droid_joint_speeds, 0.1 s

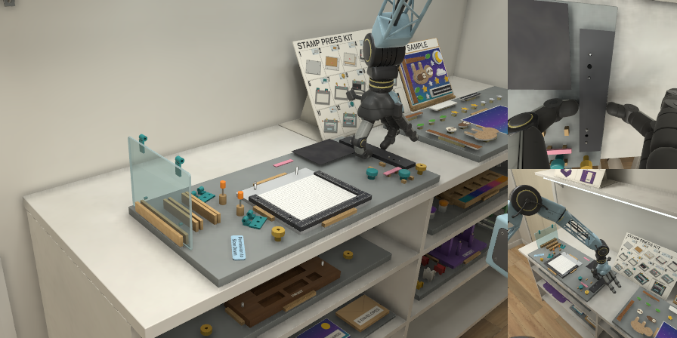R joints -16 50 -23 93 21 40 58, 791 -27 876, 2 -8 -100, 28 -96 8, 44, tips 0 -35 158, 30 123 159, 0 33 160, -30 124 157. Torso joints 539. Base. Camera -283 802 1439, 83 -37 -43, -39 -92 3

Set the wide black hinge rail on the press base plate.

[0.01, 0.01, 0.00, -0.02, 0.00, 0.01, 0.00, 0.84, 0.000, 0.016, 0.000, 0.000, 0.000, 0.000, 0.000, -0.015, 0.000, 0.000, 0.000, 0.000, 0.000, 0.000, 0.000, 0.00]
